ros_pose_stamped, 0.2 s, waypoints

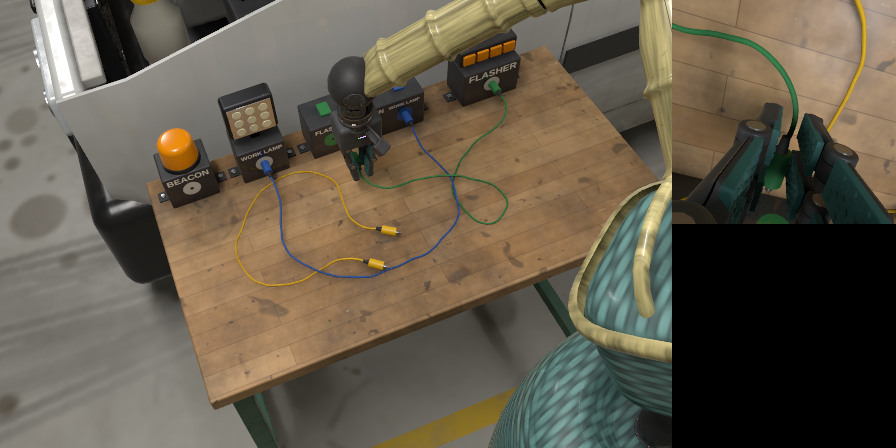R 753 -134 69, 7 -3 -100, 29 96 -1, 15. Base. Camera 13 358 1148, 50 -28 -82, -60 -80 -9
pose: {position: {x: 0.7531, y: -0.1336, z: 0.0692}, orientation: {x: 0.146, y: 0.989, z: -0.009, w: 0.034}}
gripper: {position: 0.0152}
base: {forward: 0.0000, left: 0.0000, turn_left: 0.000}

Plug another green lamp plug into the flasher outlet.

pose: {position: {x: 0.7781, y: -0.1250, z: 0.0582}, orientation: {x: 0.136, y: 0.990, z: -0.004, w: 0.026}}
gripper: {position: 0.0000}
